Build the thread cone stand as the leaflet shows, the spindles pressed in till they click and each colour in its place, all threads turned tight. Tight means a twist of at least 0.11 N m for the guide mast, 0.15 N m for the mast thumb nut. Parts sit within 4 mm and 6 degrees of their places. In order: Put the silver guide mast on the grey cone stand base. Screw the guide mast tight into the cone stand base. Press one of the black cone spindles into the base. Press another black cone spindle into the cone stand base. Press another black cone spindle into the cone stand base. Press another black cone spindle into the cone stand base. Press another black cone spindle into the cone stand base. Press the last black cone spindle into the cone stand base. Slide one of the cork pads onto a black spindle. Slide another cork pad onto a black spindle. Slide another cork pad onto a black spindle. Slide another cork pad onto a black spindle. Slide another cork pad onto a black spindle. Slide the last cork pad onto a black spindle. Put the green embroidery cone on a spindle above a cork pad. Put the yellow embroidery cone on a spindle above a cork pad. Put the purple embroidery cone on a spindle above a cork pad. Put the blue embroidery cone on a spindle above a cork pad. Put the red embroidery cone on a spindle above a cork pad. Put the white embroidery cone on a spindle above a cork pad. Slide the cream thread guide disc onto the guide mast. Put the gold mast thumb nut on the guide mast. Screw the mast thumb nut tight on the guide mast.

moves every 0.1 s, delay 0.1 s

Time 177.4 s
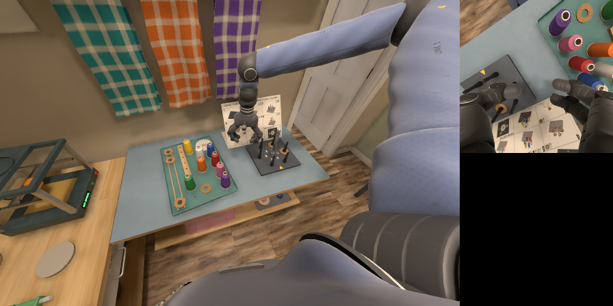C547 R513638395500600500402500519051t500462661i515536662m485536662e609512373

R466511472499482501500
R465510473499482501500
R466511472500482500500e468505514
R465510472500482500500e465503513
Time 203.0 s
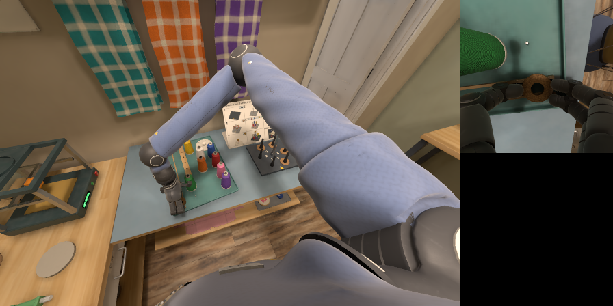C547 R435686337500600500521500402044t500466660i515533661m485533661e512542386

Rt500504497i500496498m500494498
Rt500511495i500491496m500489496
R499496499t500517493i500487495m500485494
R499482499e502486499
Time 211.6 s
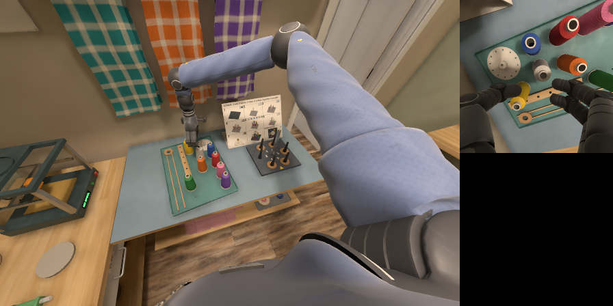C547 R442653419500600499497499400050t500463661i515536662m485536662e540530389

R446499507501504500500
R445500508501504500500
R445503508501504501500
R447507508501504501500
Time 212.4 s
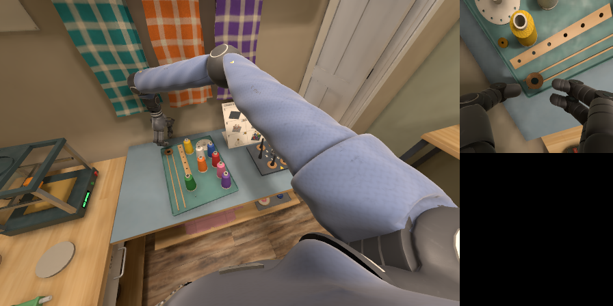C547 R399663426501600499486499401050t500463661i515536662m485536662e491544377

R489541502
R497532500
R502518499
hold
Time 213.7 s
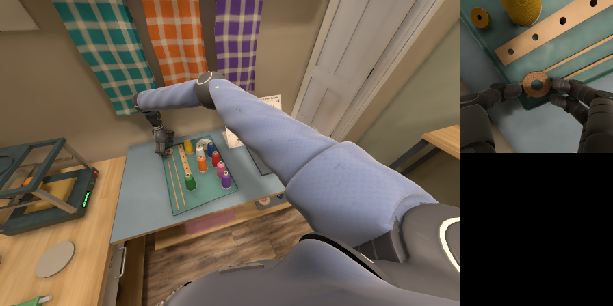C547 R397685427500600500486500401050t500463661i515536662m485536662e484559374

hold
R500499498
hold
Rt500505498i500495498m500495498
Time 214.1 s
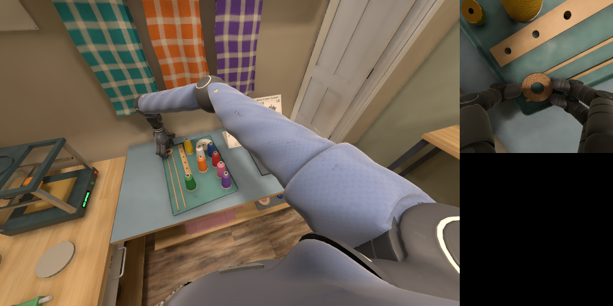C547 R397686427500600500486500401050t500463661i515536662m485536662e484560374

hold
Ri500496498
Rt500499499i500501499
Rt500505497i500496497m500493497
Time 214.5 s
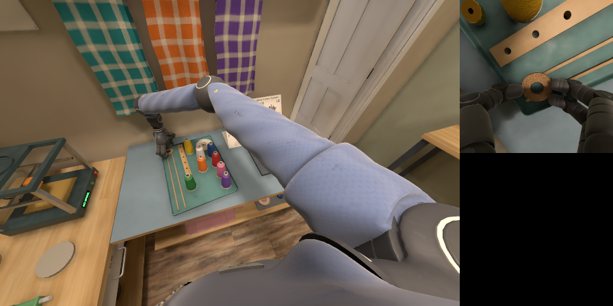C547 R397686427500600500486500401044t500465659i515533661m485532661e484560374

Rt500512495i500491496m500488496
Rt500516493i500487495m500485494
hold
R500489498
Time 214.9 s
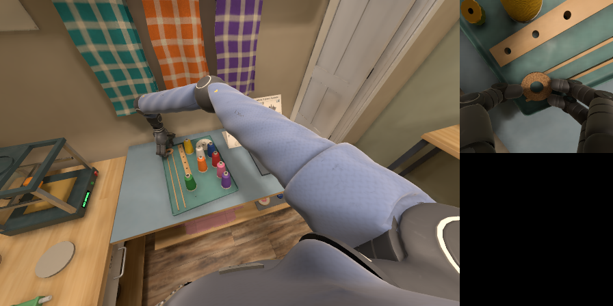C547 R397686427500600500486500401044t500466659i515533660m485531660e484560374

R500471498
R503455499t500517493
R508447498
R518450497e521466510
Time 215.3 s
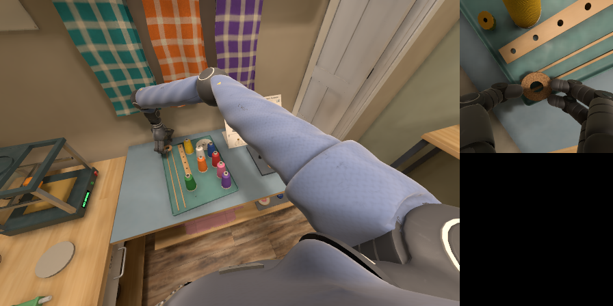C547 R397673427500600500486500401044t500466659i515533660m485531660e490549377

R530456496499501500500
R542466495499503500500
R550478494499505500500e550477516
R554487494499506499500e549476512
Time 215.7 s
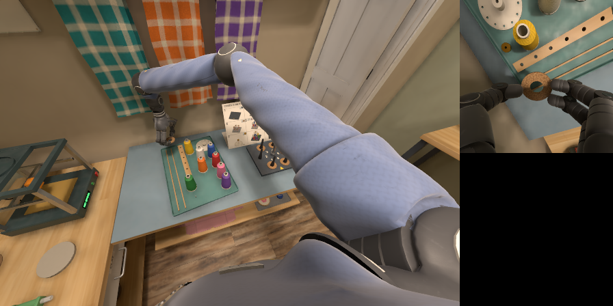C547 R411657426499600501483501402043t500466659i515533660m485531660e511536385

R556493494499506499500e551484511
R556497493499506499500
R556499493499506499500
R555501493498506500500
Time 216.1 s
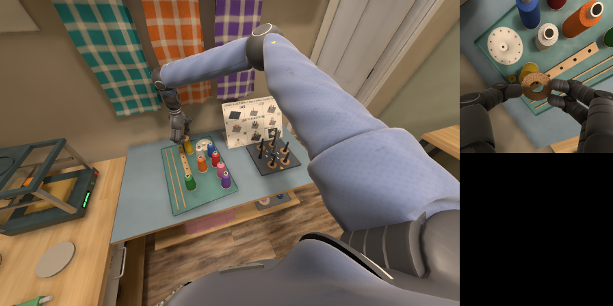C547 R435654423500600501474501403043t500466659i515533660m485531660e535530389

R556500494498506500500
R557500494499506499500e553498501
R555500493500506499500e549498499
R555499492499506499500e552499497
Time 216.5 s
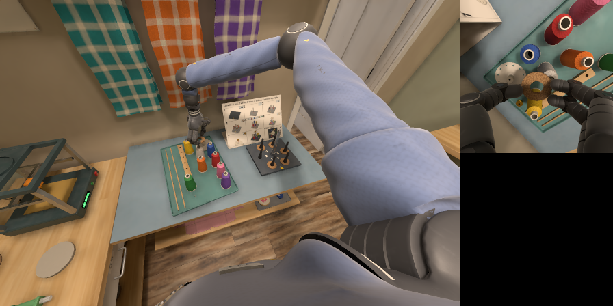C547 R462654420500600501464500407043t500466659i515533660m485531660e559528389

R555498494499506500500
R555499494499506500500
R554500493499506499500
R554499493500505499500e547501489
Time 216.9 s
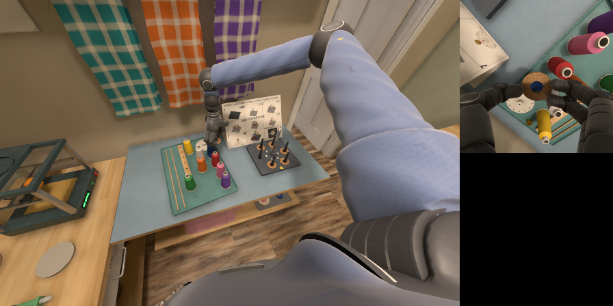C547 R484654418499600500457500410043t500466659i515533660m485531660e583529386

R554499493500505499500e547501487
R555499493499506499500e548502485
R555499494499506500500e550503482
R555499494500506500500e549504480
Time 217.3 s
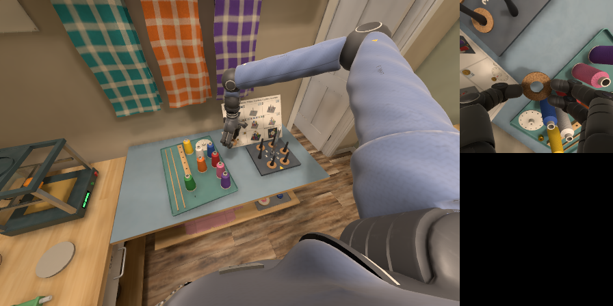C547 R507654416500600500449500414043t500466659i515533660m485531660e605529379

R555499493500506499500e547506479
R554499493499506499500e546504477
R554500494499506499500e543505476
R548503494500505499500e537508478
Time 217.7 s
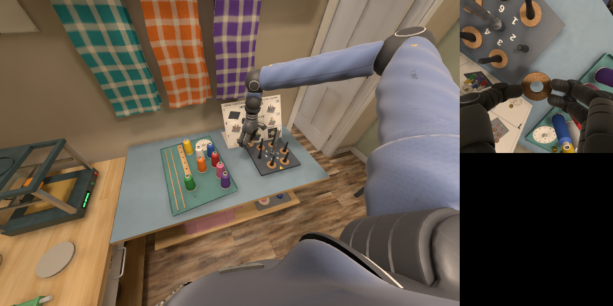C547 R531655413499600500442499419043t500466659i515533660m485531660e625530368

R536509495500503499500e527511484
R521510497e515507491
Re505504497
R500499499
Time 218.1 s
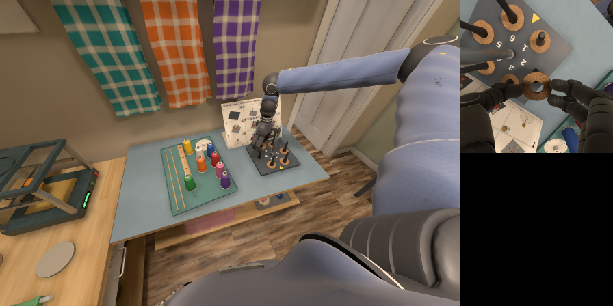C547 R545658412500600500439500421043t500466659i515533660m485531660e632533363

hold
hold
hold
R499515499
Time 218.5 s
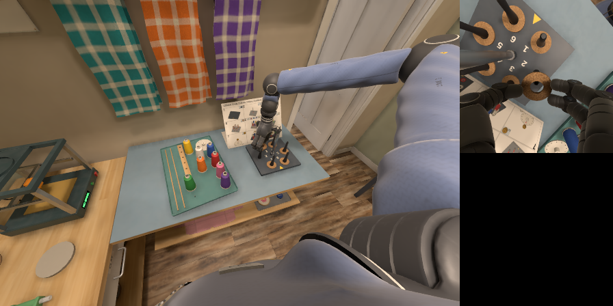C547 R545658412500600500439500421043t500466659i515533660m485531660e633532363

R498531500
R498540500
R498539499e493519507
R499531498e497515504
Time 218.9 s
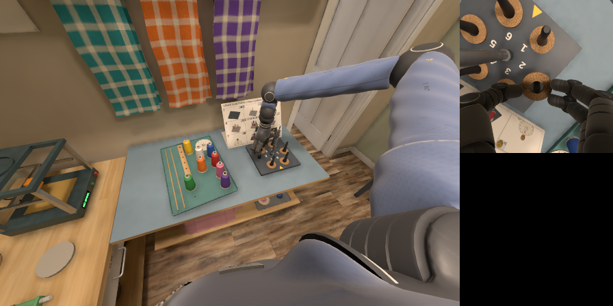C547 R545672412501600499439500421043t500466659i515533660m485531660e629540367

R500522498e497513503
R500517498e498511502
R499513499t500513495i500490497m500489496e498509502
R499507499t500504498i500497499m500496499e499506501
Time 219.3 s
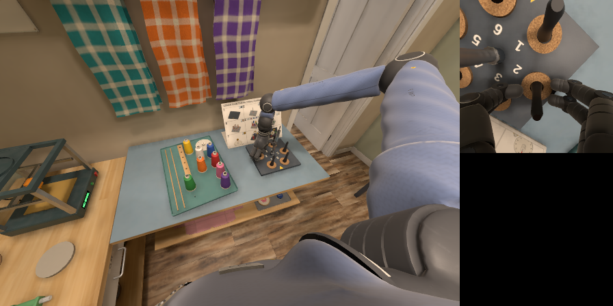C547 R545682412501600499439500421043t500466659i515533660m485531660e628544368

Rt500499501i500501500m500501500
Rt500498504i500502501m500503501
hold
Rt500499500i500503502m500505502
hold
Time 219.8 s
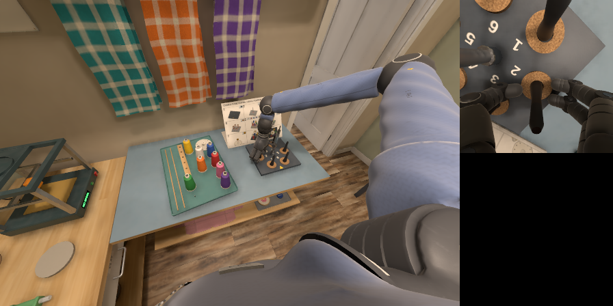C547 R545683412500600500439500421046t500465662i515534661m485533661e628544368

hold
Rt500499500
hold
Rt500499500
R500495499t500499500
R500482499
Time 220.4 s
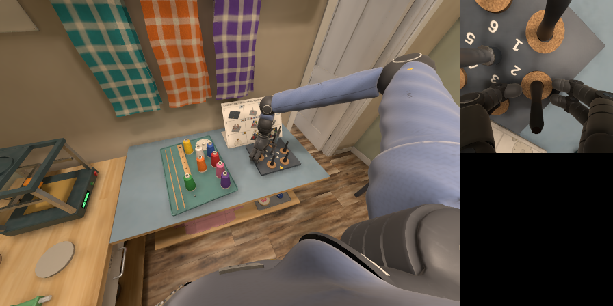C547 R545683412500600500439500421050t500463661i515536662m485536662e628544368

R499467498
R497457497
R494453496e505480495
R487453493e498478499
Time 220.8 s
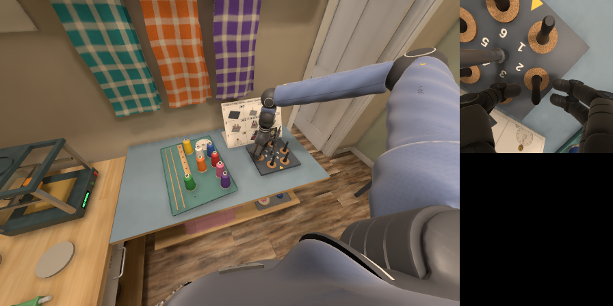C547 R544669412500600500438500421051t500463661i515536662m485536662e631537365

R480458489e494482502
R477473488e488489506
R478485489e488493507
R486494493
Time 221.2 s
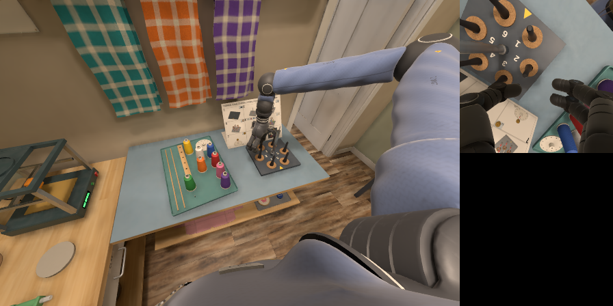C547 R536655408500600500439500421051t500463661i515536662m485536662e628531367

hold
R500499498
hold
hold
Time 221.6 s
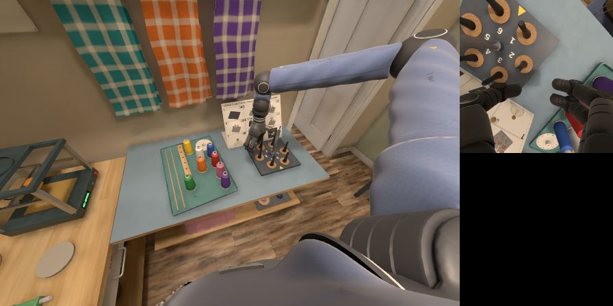C547 R534654407500600500439500421051t500463661i515536662m485536662e627530367

hold
Rt500498502i500502502m500502502
Rt500486511i500514511m500514511
Rt500469517i500534517m500534517
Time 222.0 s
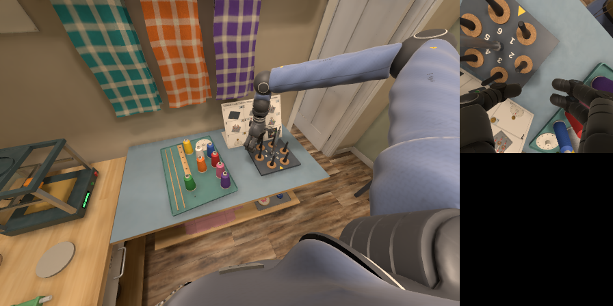C547 R534654407500600500439500421054t500461662i515538664m485538664e627530367

Rt500459514i500543513m500543513
Rt500462504i500536504m500536504
hold
Rt500489498i500509499m500509499
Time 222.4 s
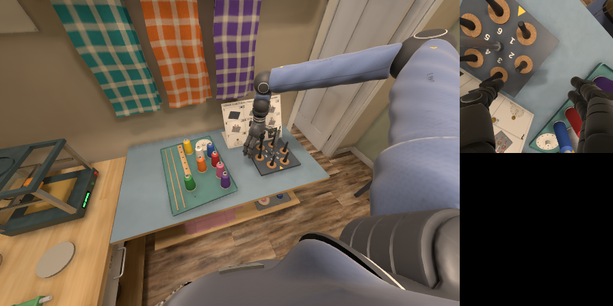C547 R534654407500600500439500421148t500415678i515585679m485585679e627530367

Rt500496499
hold
R492495495t500509500i500490500m500490500
R480488489t500512500i500488500m500488500
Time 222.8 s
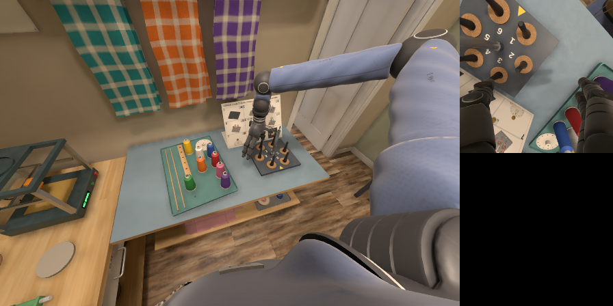C547 R534654407500600500439500421152t500409677i515590678m485590678e626530368

R467487483t500511499i500490499m500489499
R456492477t500509499i500490499m500490499e471495516
R450497474t500507500i500489500m500489500e464496519
R449499473500500500500t500506500i500488500m500488500e462498519
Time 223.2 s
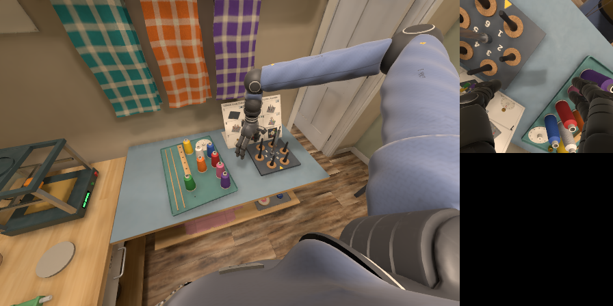C547 R518650399500600500438500421127t500424676i515574678m485574678e613527375

R450499473t500506500i500488500m500488500e460500518
R450499473t500507500i500488500m500488500e458500517
R450499473t500508500i500488500m500488500e456501516
R449498473t500508500i500488500m500488500e454502515
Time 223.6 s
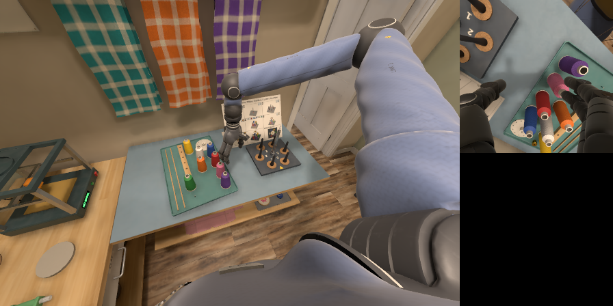C547 R497651388501600500438500421105t500432677i515559678m485559678e594526382

R448498474t500509500i500488500m500488500e452501513
R449499473t500509500i500488500m500488500e448492510
R450499473t500510500i500489500m500489500e445484506
R450498474t500509500i500495500m500495500e447491505
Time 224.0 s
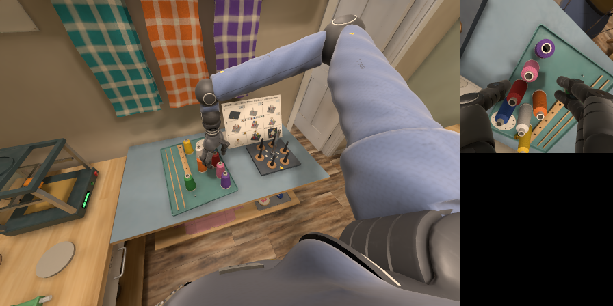C547 R475651377500600500438500421079t500443677i515545678m485544678e570522387

R449499474t500510500i500496500m500496500e449500504
R450499474t500512500m500498500e448503502
R455499475t500502500i500496500m500497500
R463499480t500510498i500490498m500490498
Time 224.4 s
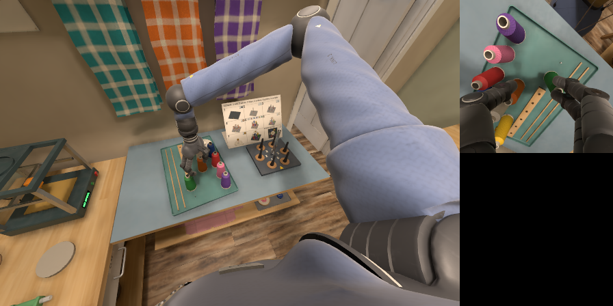C547 R453651366501600500438500421061t500456677i515540678m485539678e547521388

R476499486t500502500i500499500m500499500
R490499493t500512498i500495499m500494499
Rt500500501i500505501m500505501
hold
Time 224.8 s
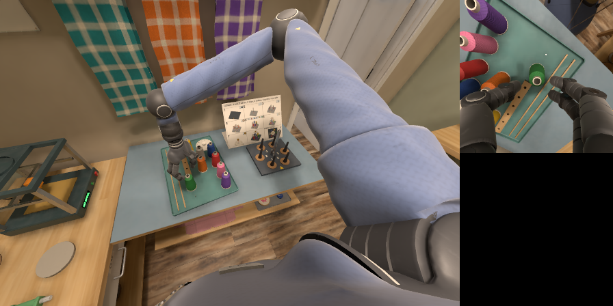C547 R445651361500600499438500421048t500464676i515535677m485534677e541523388

Rt500498501i500502501m500502501
Rt500501500
hold
hold
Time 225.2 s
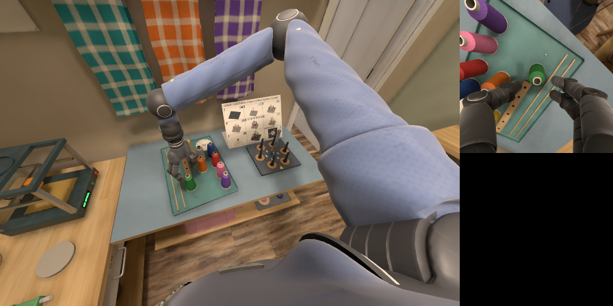C547 R445651361500600499438499421053t500461677i515537678m485537678e541523388

hold
hold
hold
R499518499
R498536500e493525504
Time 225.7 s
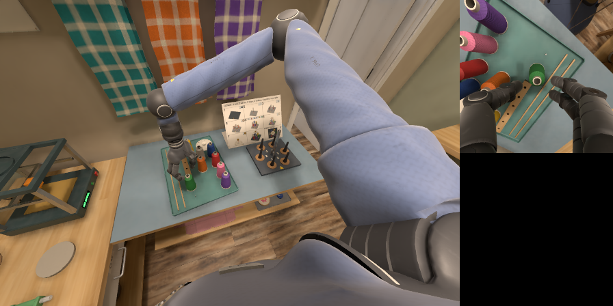C547 R445654362500600499438499421052t500462676i515537678m485536678e540525389

R499539500e491526503
R499528499
R500516498
hold
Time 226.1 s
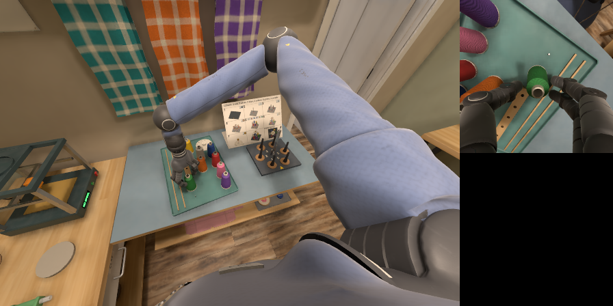C547 R445667362500600499438499421052t500462676i515537678m485536678e538533390

hold
Rt500504500i500495500m500495500
Rt500505500i500494500
Rt500505500i500494500m500495500
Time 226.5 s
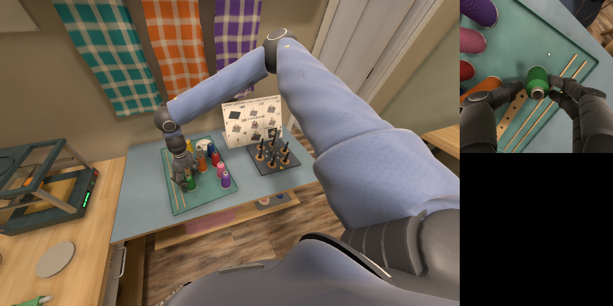C547 R445667362500600499438499421045t500465676i515533678m485533678e538533390

Rt500505500i500494500m500495500
Rt500505500m500495500
Rt500503499i500497499m500497499
Rt500510497i500491497m500492497
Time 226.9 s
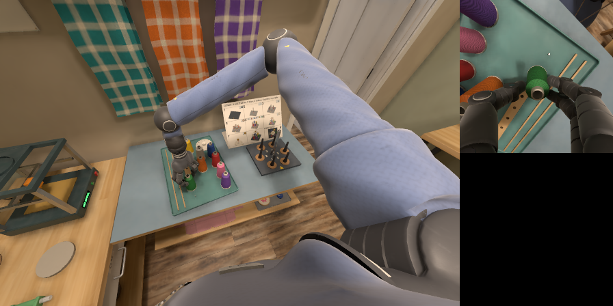C547 R445667362500600499438499421037t500469677i515529679m485529678e538533390

Rt500518493i500485495m500486495
R500496499t500518494m500487496
R500480499t500518494i500485496m500486496
R499462498t500518494
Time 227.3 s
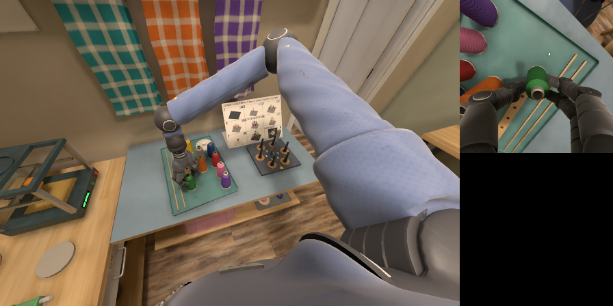C547 R445664362500600499438499421034t500471676i515528678m485528677e539531389

R501450499e509467495
R505446499e514465494
R514448501e524467494
R526454504e535468493
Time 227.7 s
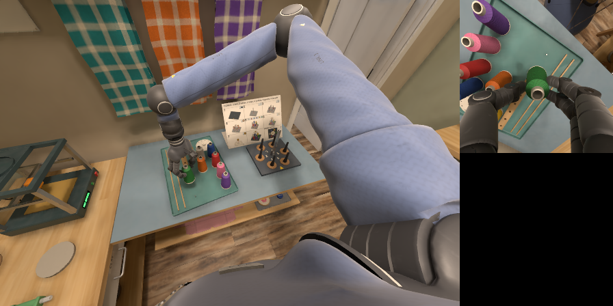C547 R448642362499600500439500421034t500471676i515528678m485527677e546517387

R538465507e539460488
R547476508t500517495i500486496m500487497e547467488
R551485509500499499500e553485491
R553492509e557497493
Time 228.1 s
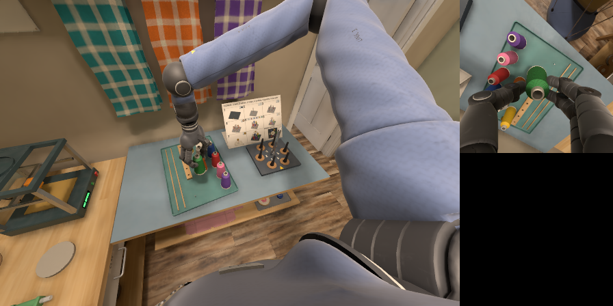C547 R467631366499600500439500421034t500471676i515528678m485527678e566503383

R553497509t500516495i500487496m500488496e557502492
R553500509500499499500t500515495e557504490
R553500509t500514496i500488497m500489497e557505487
R553499509500499499500e558507485
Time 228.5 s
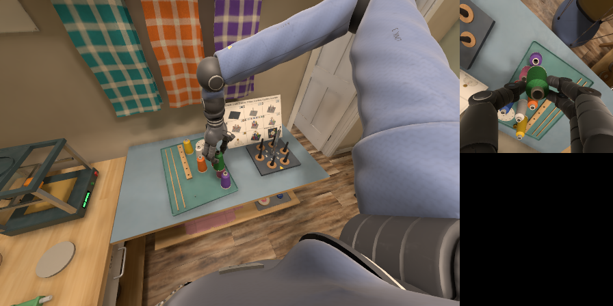C547 R490631370499600500440500420034t500471676i515528678m485527678e590504377

R553499509m500490497e558510483
R553500509t500514496i500489497e556509480
R553500509500499499500t500513496e555509477
R553500508e555510474
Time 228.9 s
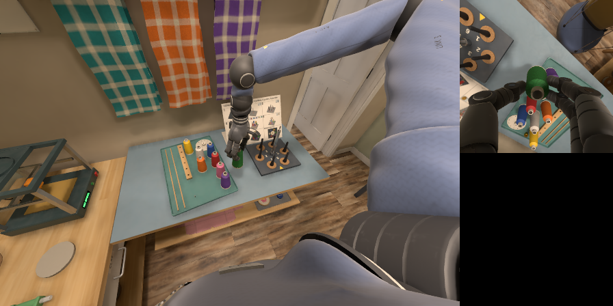C547 R517632375499600500441499419034t500470676i515528678m485527678e615508368

R553499509500499499500m500491497e553513472
R553499509i500490497e550516471
R552499509500499499500e550517469
R552499510e548517467
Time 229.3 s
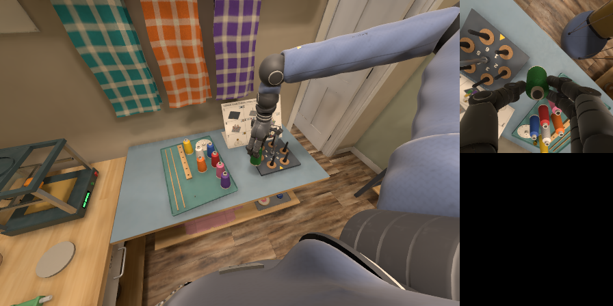C547 R540632380499600500443499418034t500470676i515528678m485528678e637514355

R552500512e544518467
R550499516500499499500e538518469
R548499522e531517473
R546499527e524516478
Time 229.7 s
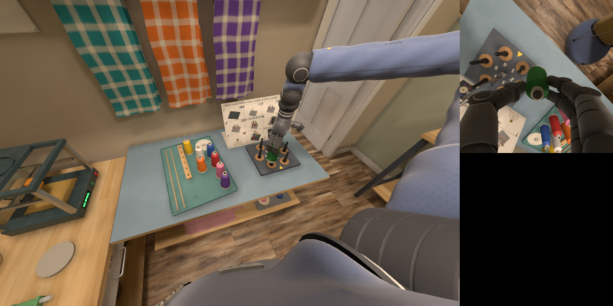C547 R562633388499600499443499418034t500470676i515528678m485528678e654522342

R542499533501499499500e516511484
R538499538
R533498542
R528498545501499499500
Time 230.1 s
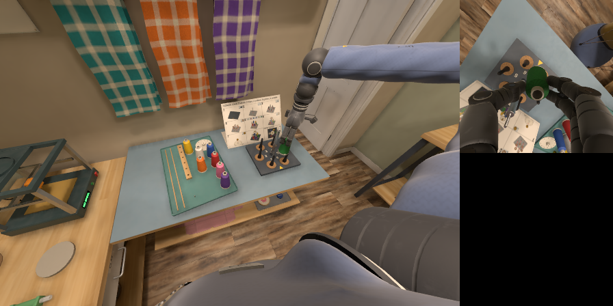C547 R577633403499600499444498417034t500470676i515528678m485528678e659526337

R524499549e489496512
R520501548e485493516
R515504539
R510508527
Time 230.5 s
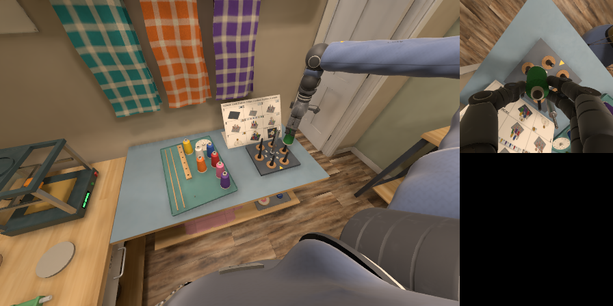C547 R586636422499600498445498416034t500470676i515528678m485528678e654524342

R504506513
hold
R498497500
hold
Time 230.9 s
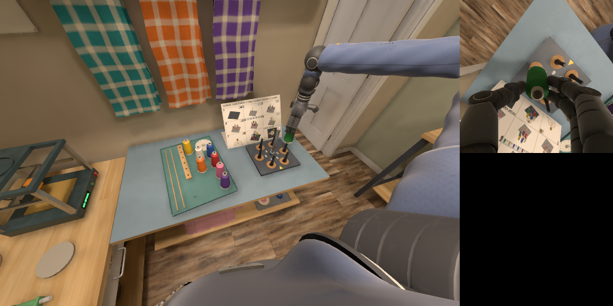C547 R588638426500600499445499416034t500470676i515528678m485528678e653524343

hold
R499498499
R499508499
R499525499
